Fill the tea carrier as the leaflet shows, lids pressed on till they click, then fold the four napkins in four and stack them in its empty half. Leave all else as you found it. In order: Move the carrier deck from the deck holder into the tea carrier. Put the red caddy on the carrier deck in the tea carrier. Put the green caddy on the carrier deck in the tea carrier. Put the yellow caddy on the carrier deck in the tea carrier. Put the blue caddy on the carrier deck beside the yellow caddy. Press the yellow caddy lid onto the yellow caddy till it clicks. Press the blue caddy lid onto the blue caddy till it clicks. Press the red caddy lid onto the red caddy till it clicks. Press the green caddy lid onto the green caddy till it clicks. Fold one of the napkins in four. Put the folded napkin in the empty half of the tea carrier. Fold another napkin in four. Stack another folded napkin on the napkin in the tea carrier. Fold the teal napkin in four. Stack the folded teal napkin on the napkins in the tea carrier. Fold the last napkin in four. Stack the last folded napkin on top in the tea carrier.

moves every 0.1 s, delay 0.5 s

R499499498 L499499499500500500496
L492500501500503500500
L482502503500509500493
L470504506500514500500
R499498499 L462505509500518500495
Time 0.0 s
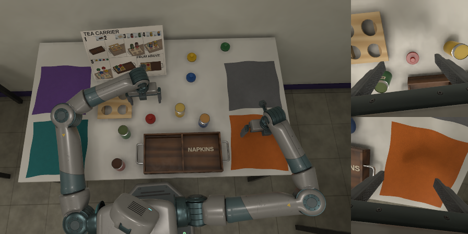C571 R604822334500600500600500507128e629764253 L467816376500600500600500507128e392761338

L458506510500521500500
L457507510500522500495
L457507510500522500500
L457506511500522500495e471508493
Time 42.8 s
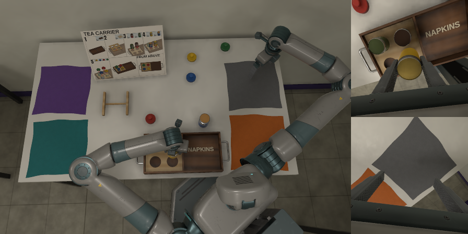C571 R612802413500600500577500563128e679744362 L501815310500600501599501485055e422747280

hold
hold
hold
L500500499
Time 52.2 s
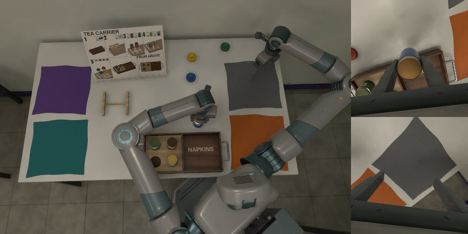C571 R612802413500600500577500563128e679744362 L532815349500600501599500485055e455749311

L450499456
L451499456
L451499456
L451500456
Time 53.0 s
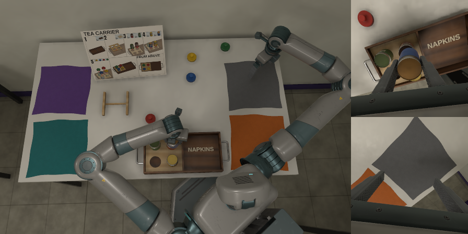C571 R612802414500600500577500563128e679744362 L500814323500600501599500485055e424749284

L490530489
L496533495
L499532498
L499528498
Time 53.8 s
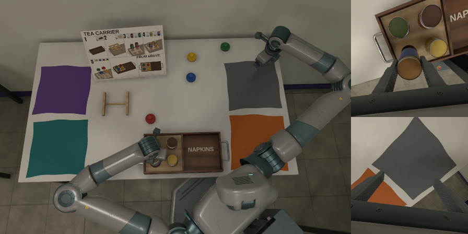C571 R612802414500600500577500563128e679744362 L479823304500600500599500485055e407758258

hold
L500502499
L500506499
L500509499
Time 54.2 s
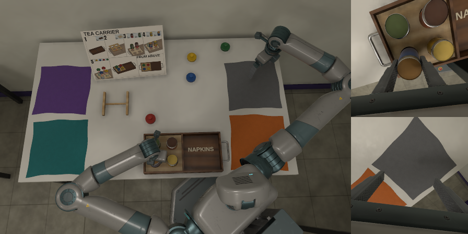C571 R612802413500600500577500563128e679744362 L479831304500600500599500485055e407763259

L500510499
L500513499
L500515499
L500517499
L500517498
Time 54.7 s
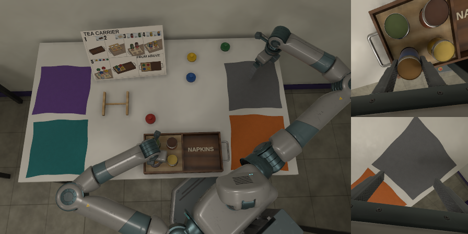C571 R612802414500600500577500563128e679744362 L479832304500600500599500485055e407764259

L500512498
hold
hold
hold
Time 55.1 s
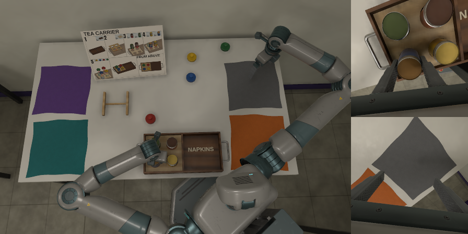C571 R612802414500600500577500563128e679744362 L479836304500600500599500485055e407767259

L500500499500500500512
L500499499
hold
hold
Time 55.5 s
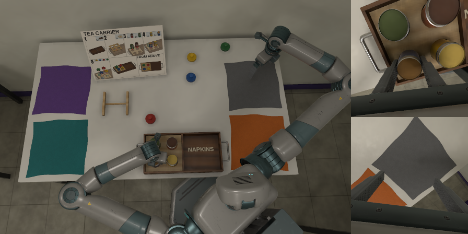C571 R612802414500600500577500563128e679744362 L479841304500600500599500485055e407771259

hold
hold
L500491499
L500482499
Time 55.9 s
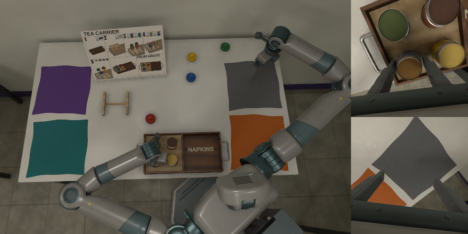C571 R612802414500600500577500563128e679744362 L479841304500600500599500485067e407771259

L500471499
L499463498
L493459498
L485458498
L473464498
L464471498
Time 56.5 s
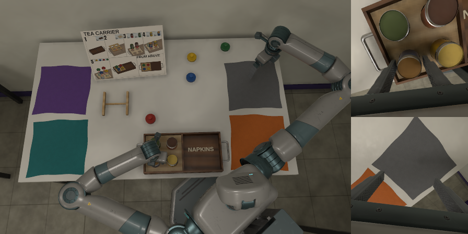C571 R612802414500600500577500563128e679744362 L479839304500600500599500485067e407769259

L463479498
L469485499
L480491499
L490495499
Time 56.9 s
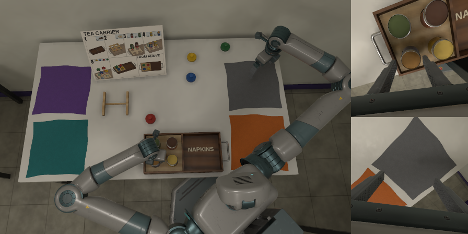C571 R612802414500600500577500563128e679744362 L477827304500600500599500485067e406761257

hold
hold
hold
L488499498e498500491
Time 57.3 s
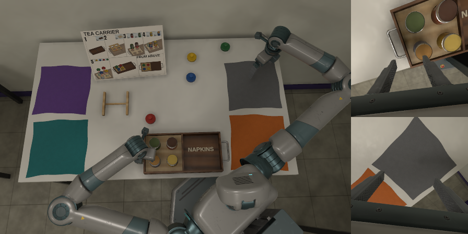C571 R612802413500600500577500563128e679744362 L466819304500600500599500485067e404758247

L475499498e496500481
L460499498
L451500498
L444500498
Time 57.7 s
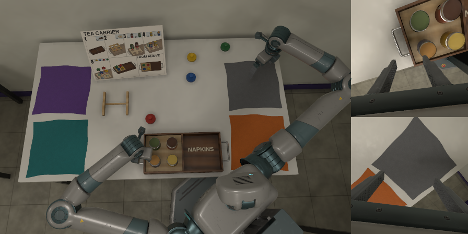C571 R612802414500600500577500563128e679744362 L464818304500600500599500485067e403757245

L441500498
L440499498
L440499498
L440499498
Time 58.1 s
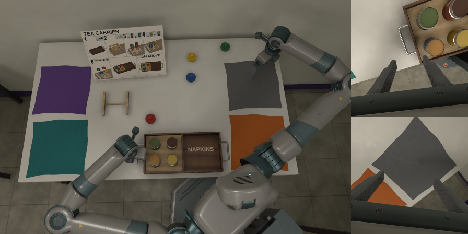C571 R612802414500600500577500563128e679744362 L455817304500600500599500485067e402757240

L442500497
L448500497
L456500498
L471499498
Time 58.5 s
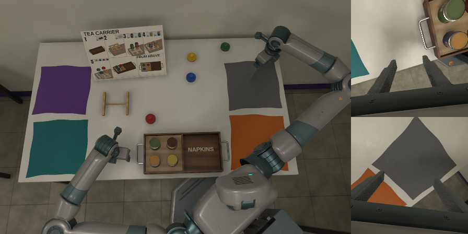C571 R612802413500600500577500563128e679744362 L437818304501600500599499485067e400760229

hold
hold
L498499499
hold
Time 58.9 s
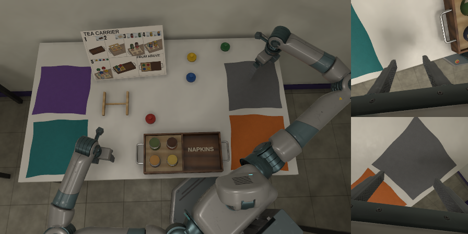C571 R612802413500600500577500563128e679744362 L419818304501600500599499485067e400762223

hold
hold
R501500499
R501501500500501501500
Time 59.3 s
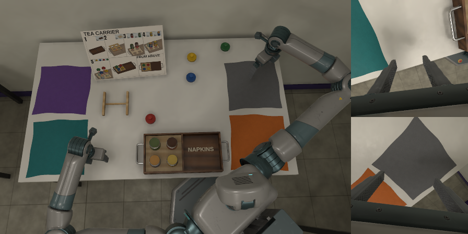C571 R612802413500600500577500563128e679744362 L413818304500600500599500485067e400763221

R501503502500502502500
R501505504499504503500
R501508507499505504500e501514504
R501511509498506505500e502520505
R501514511498507506500e502525506
R499518513498508507500e501529507
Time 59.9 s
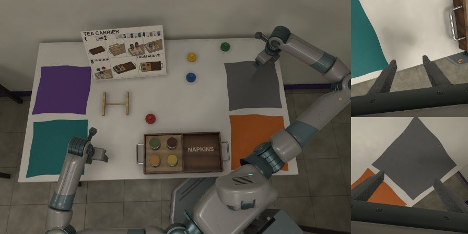C571 R612802414500600500578501563128e679744362 L413818304500600500599500485067e400763221

R497521515497509508500e500533508
R494524517497510508500e497537511
R491526518496510509500e494540513 Le500496502
R486529520496510509500
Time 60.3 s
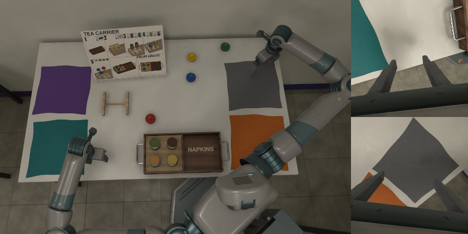C571 R612805416495600498581505559128e680748362 L413818304500600500599500485067e400763221

R481530521495510509500
R476532521495510508500e481545522
R470532522494509508500e477543524
R464532522494508507500e471541525
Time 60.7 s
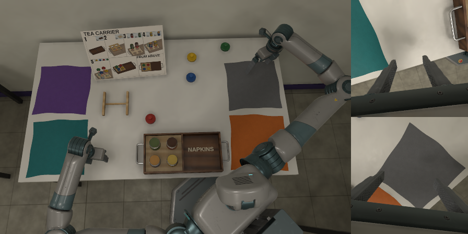C571 R611812422486599496586515550128e680757365 L413818304500600500599500485067e400763221

R457530523495508506500e465538528
R450529523495507505500e459535530
R446525523496506504500e456528530
R442521522496505503500e452522530
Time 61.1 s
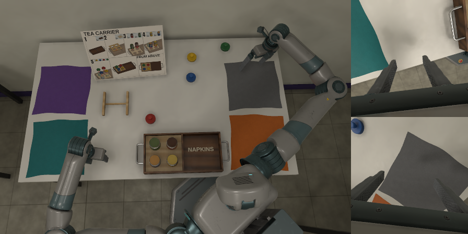C571 R605822429475597492588526539128e677770370 L413817304500600500599500485067e400762221

R439516521497504502500e448516531
R437511521498503501500e445510530
R436506520499502500500e443503529
R436501519501502498500e442497527
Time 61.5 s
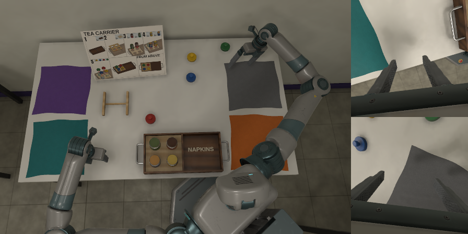C571 R592832437468594488589534529128e667783378 L413818304500600500599500485067e400762221

R439499517501502496500e440494525
R443498514502501494500e440489523
R450499511502499491500e440484520
R456497509502499489500e441479517
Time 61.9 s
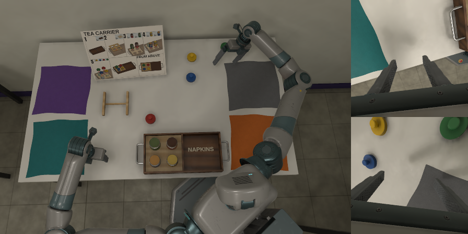C571 R572838444465593485590538524128e651789388 L413818304500600500599500485067e400762221

R462494509503499488500e442478514
R467490510504499488500e446475510
R471487510505499489500e449475508
R476484511506500489500e454474505
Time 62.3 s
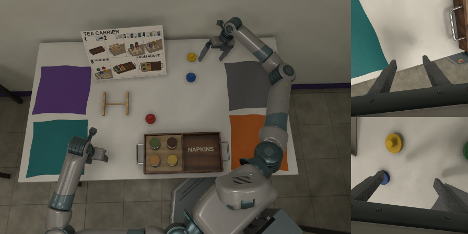C571 R553839450469594486592533522128e633787396 L413818304500600500599500485067e400762221

R480482511507500490500e458475504
R484480511507501491500e462476502 Le500501502
R488480510506501492500e467478500
R491482508505501493500e473481498 L501499499
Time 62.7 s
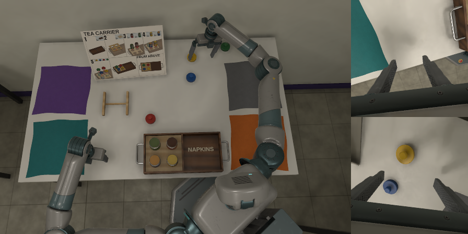C571 R540837453482598488595521525128e615780401 L413818304500600500599500485067e400762221

R493484506505501494500e476484499
R495487505
R497491503503500497500
R499495501
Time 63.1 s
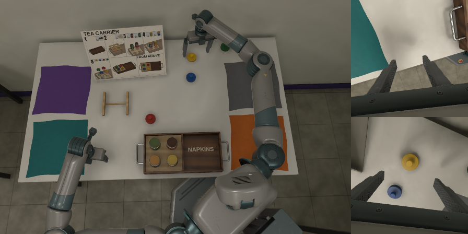C571 R534832457493600494596508525128e602772403 L413818304500600500599500485067e400762220

hold
hold
hold
hold
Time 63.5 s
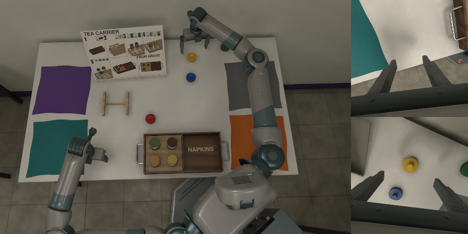C571 R531827460499600499597501525128e595766402 L413818304500600500599500485067e400762220

hold
R502498498
hold
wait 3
R500507500500500500474
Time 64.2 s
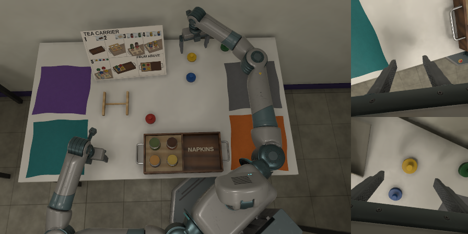C571 R531827460500600500597500525128e594765402 L413818304500600500599500485067e400762220

R499517502500500501460
R498526503500500501460
R498531505500500501460
R498531505500500500460
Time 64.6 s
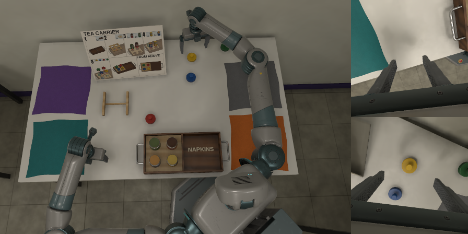C571 R531827460500600500597500525128e595765402 L413818304500600500599500485067e400762220

R499529504500500500486
R500519503
hold
R500503500
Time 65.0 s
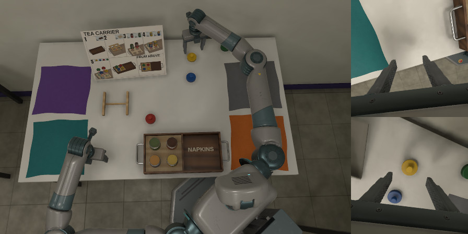C571 R531832461500600500597500525073e594768402 L413818304500600500599500485067e400762220

hold
hold
hold
R501505499500500500497
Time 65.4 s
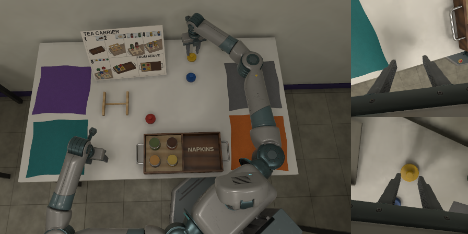C571 R530841462500600499597500525044e592773402 L413818304500600500599500485067e400762220

R501510499
R501516498
R501519498500500500497e495509499
R501520498e495508499
R500517499
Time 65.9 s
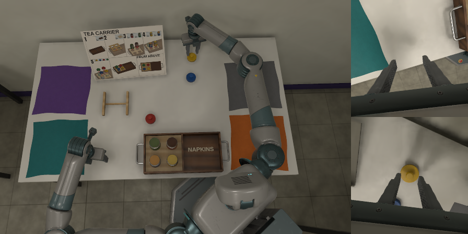C571 R530841462500600500597500525044e592773402 L413818304500600500599500485067e400762220

R501512499
hold
hold
hold
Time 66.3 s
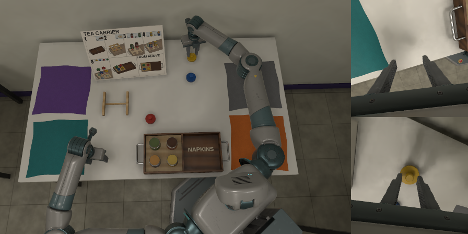C571 R530846462500600500597500525038e591775402 L413818304500600500599500485067e400762220

hold
hold
R501500499500500500462
hold
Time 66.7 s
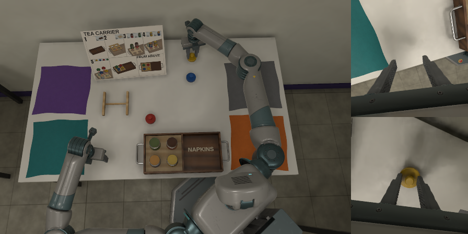C571 R530851462500600500597500525038e591777402 L413818304500600500599500485067e400762220

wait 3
R500500499
hold
hold
R500490499
R500478498
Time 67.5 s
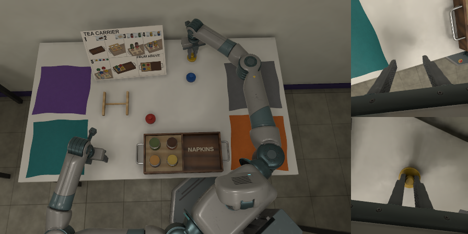C571 R530851462500600500597500525021e591777402 L413818304500600500599500485067e400762220

R499464493
R499456485500499500500
R496458468500497500500
R494466451500496500500e524483501
R491474438500494500500
R491480431499494500500
R490483427499493500500
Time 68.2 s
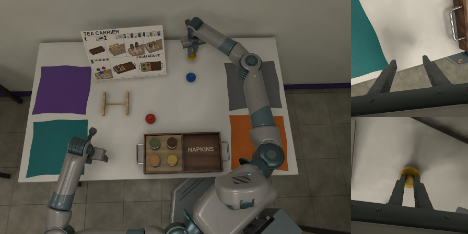C571 R530846462500600500597500525020e592775402 L413818304500600500599500485067e400762220

R489485426499493500500
R489485426499493500500
R489485425498493500500
R489485425498493500500e496493500
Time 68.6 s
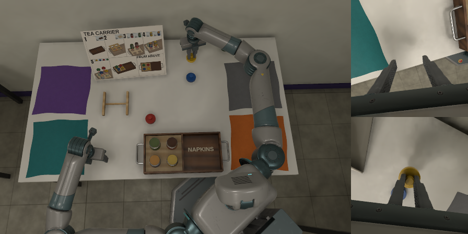C571 R528834450500600501596500529020e600769403 L413818304500600500599500485067e400762220

R489485425498493500500e492491500
R489485426499493500500
R489486426499493500500
R489485426499493500500
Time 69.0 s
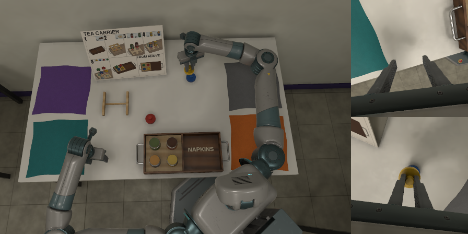C571 R524829427500600501593500536020e606767402 L413818304500600500599500485067e400762220

R489486426499493500500
R489487426499493500500
R488489427499493500500
R488491427499493500500e459488496
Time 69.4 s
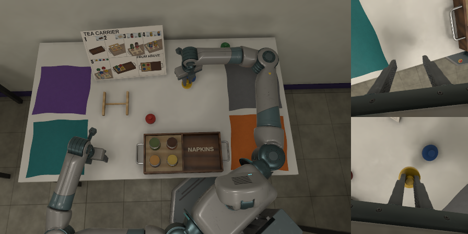C571 R520825403500600501590500543020e605764402 L413818304500600500599500485067e400761221

R487493428499494500500
R488495430499494499500
R488497430499494499500
R487498431499493500500
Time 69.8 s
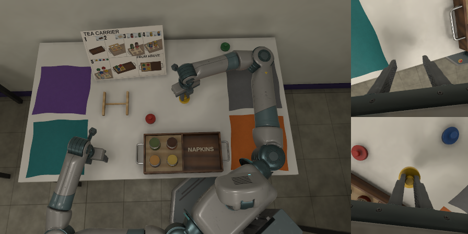C571 R516820380499600501587500550020e598762402 L413818304500600500599500485067e400762221

R487498432499493500500
R487499432499493500500
R488499433499493500500
R488499432499494500500
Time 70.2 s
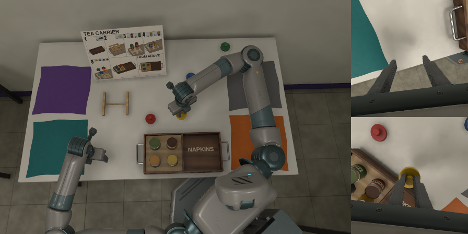C571 R512818358500600501583500556020e584758401 L413818304500600500599500485067e400762221

R488500433499494501500
R489502437499494501500
R490505445499494500500
R494510461
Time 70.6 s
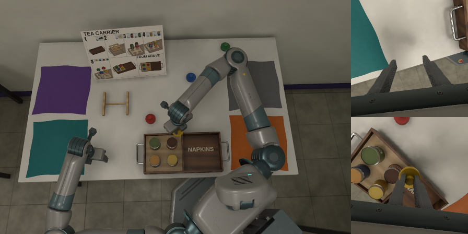C571 R507817336500600500579500562020e566755396 L413818304500600500599500485067e400762221

R497515478
R500513491
R501508497500500501500
hold
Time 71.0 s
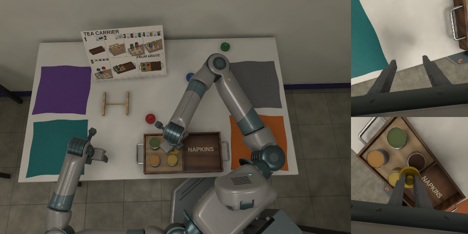C571 R502818315500600500574500567020e546752387 L413818304500600500599500485067e400762221

hold
R501499500
hold
hold
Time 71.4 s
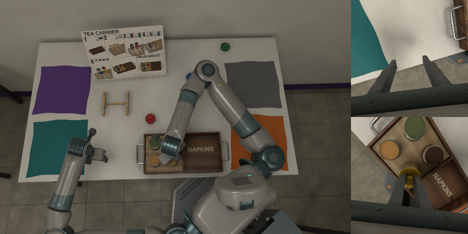C571 R500822305500600500572500570020e537754381 L413818304500600500599500485067e400762221

hold
R502499501
hold
hold
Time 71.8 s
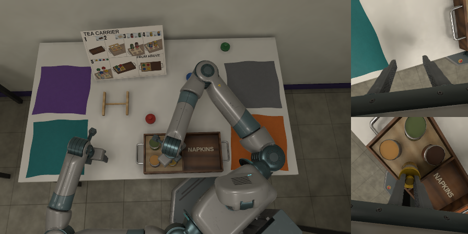C571 R500823304500600500572500570020e537754381 L413818304500600500599500485067e400762221

hold
R501503500
R501507500
R501510500
R501510500
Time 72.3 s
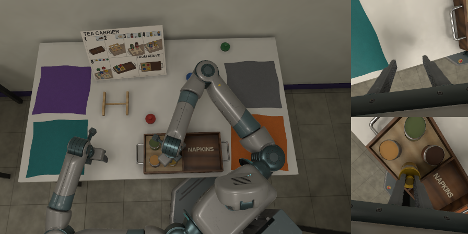C571 R501822305500600500572500570020e537754381 L413818304500600500599500485067e400762221

R501510500
R502510500
R502507500
hold
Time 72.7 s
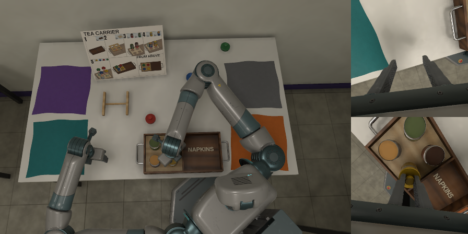C571 R500824305500600500572500569020e537755381 L413818304500600500599500485067e400762221

R501505501
hold
hold
R501506501
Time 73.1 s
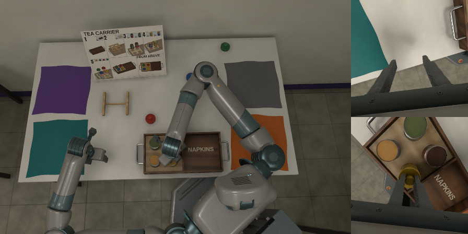C571 R500827305500600499572500570020e537757382 L413818304500600500599500485067e400762221

R501507501
R501508501
R501504500
hold
